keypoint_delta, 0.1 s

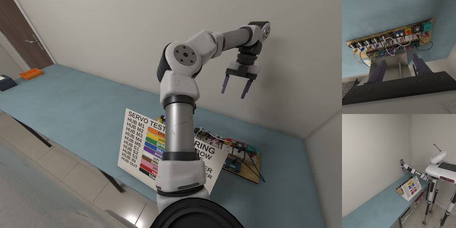R 265 342 466, -15 95 -29, 90 0 -44, 70. Base. Camera 644, 0 71 71, 100 0 0

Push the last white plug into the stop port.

done
